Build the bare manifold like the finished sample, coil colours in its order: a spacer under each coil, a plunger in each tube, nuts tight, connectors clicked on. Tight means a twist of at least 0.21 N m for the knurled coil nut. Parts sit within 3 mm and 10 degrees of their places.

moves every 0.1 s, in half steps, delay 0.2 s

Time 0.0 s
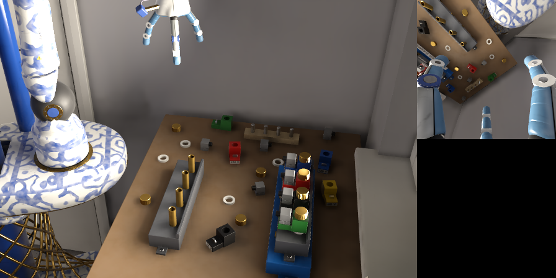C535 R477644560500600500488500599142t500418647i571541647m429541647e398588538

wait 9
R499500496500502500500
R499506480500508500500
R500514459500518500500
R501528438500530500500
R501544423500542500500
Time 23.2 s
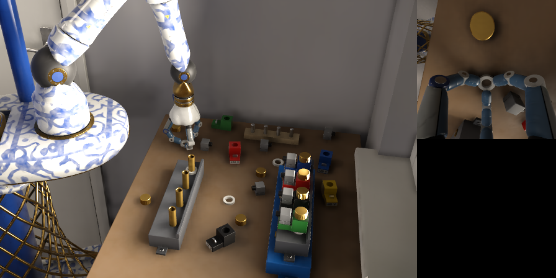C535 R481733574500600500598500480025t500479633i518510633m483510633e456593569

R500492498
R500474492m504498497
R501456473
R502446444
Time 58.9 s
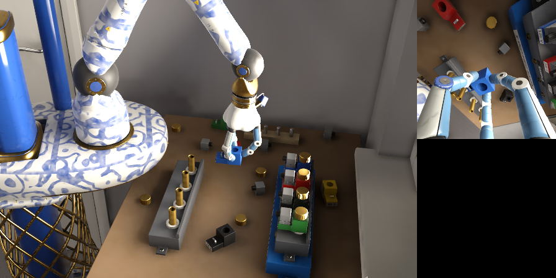C535 R517699518494600501535503406027t500475646i512507644m478513646e468577537

B462520500
B461521499
B464520499
B469517500
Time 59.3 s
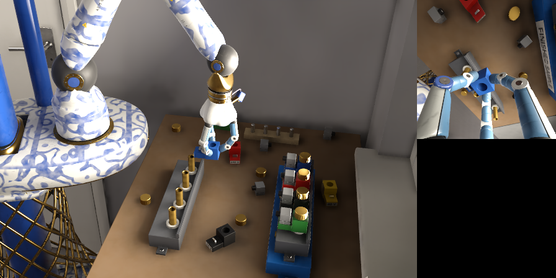C535 R501699524494600501535503406027t500475646i512507645m477513646e454577543

B479511500
B490505500
hold
hold
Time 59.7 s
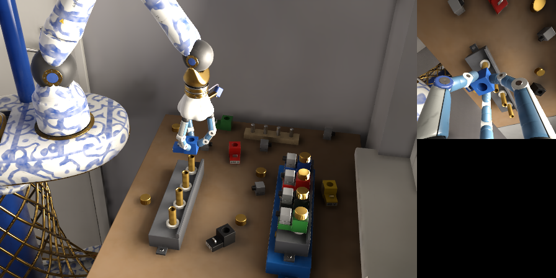C535 R489698528495600501535503406027t500475646i512507645m477513646e440577548

hold
hold
hold
R500508500
R498514500t500516493i489493494m517485490
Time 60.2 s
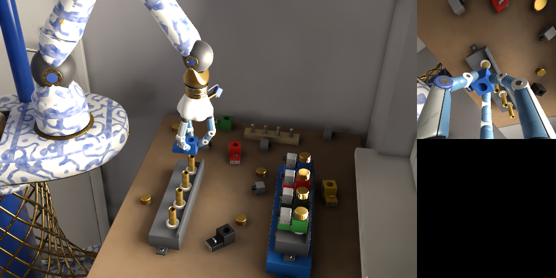C535 R489699528495600501535503406027t500475646i512507645m477513646e439577548

R498512500
hold
hold
hold
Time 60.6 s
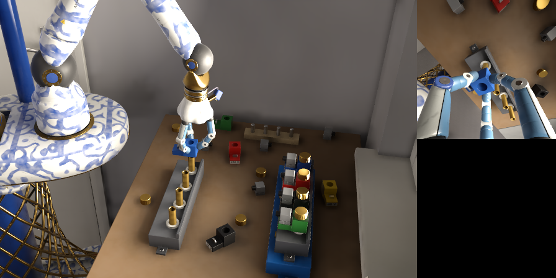C535 R489701528495600501535503406027t500475646i512507645m477513646e441578548

R502502500500500502500
R504506501501500504500i490494495m517484490
R504508501501498504500
R502510500
R500512500
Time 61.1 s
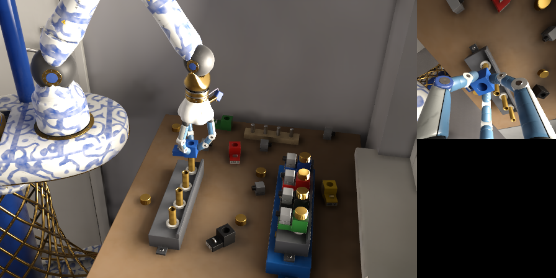C535 R489702528493600501535504406027t500475646i512507645m477513646e442579548

R500510500
R500506500
hold
hold
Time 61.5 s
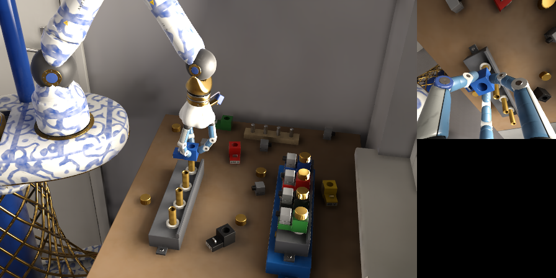C535 R490704528492600501536504407028t500475646i512507645m477512646e444580548

hold
R500512500
R500526500
R500536500
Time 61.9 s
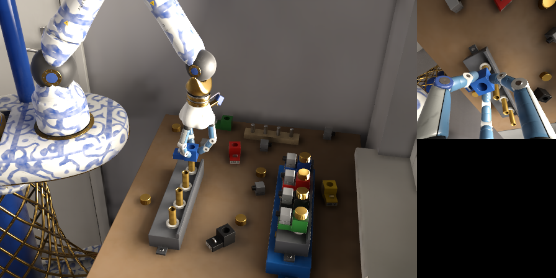C535 R490705528493600501536504407028t500475646i512507645m477512646e445580548

R500536500t499517492i491494495
R500532500
R500522500
R500510500
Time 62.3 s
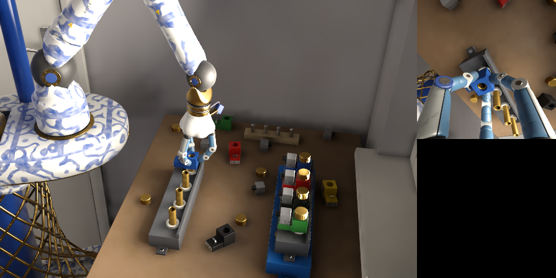C535 R490712529492600501536504407027t500475646i512507645m477512646e450583548

Rt499516493i492494495m518484489
hold
hold
R500500500t500508497i496497498m509492496
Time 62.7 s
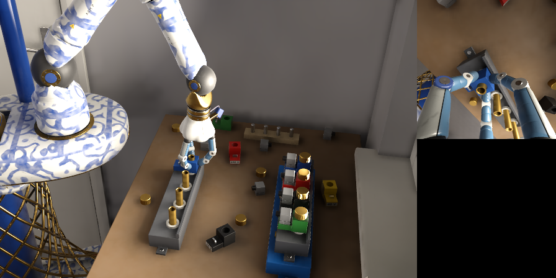C535 R490714529492600501536504407027t500475646i512507645m477512646e452585547

Rt500501500i500500501m500500501
Rt500499500i501501500m499500500
Rt500499500i501501500m499501500
Rt500498499i502501499m499500499
Rt500498500i503501500m498501500
Rt500493500i510506501m494503500
Ri513508501
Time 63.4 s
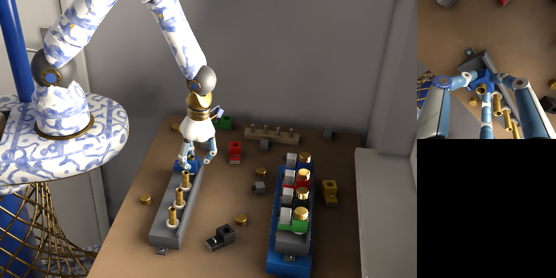C535 R490715529492600501536504407032t500472646i514508645m475514646e452585547

Rt500497500i511507501m497502500
Rt500501500m501500500
hold
Ri502501500
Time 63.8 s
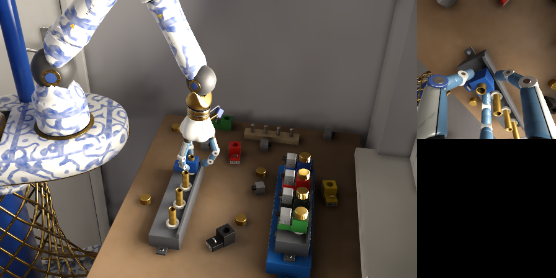C535 R490715529492600501536504407049t500466646i525514646m470517646e452585547

hold
hold
R500480500t500498500i502501500m498501500
R502460501500502500500
R510452514500508498500
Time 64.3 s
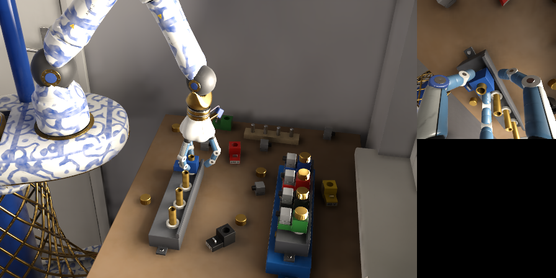C535 R490714529492600501536504407049t500468646i528516646m472516646e452585547

R524458529498516499500
R545480553497524497500
R565500574497528495500
R573518584499528494500
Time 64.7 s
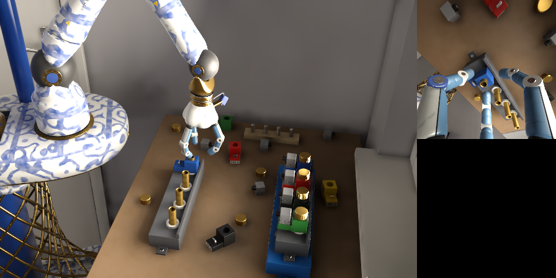C535 R495705535494600501525502403053t500466646i530517646m470517646e447582552

R572526587499528494500
R569532583499526494500
R565534576500522494500
R552530559501516496500
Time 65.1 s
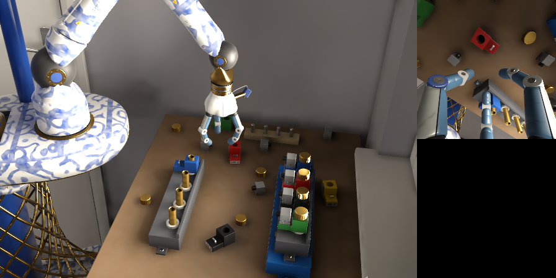C535 R508709550497600500507500400053t500466646i530517646m470517646e452587560

R535522540501510496500
R518510520
R504502507
hold
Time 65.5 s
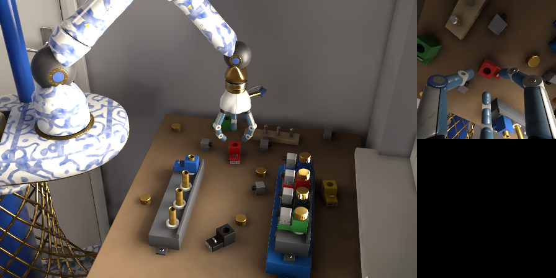C535 R518715562500600500497500400053t500466646i530517646m470517646e459596569

hold
R502514500
R504530499
R504542501
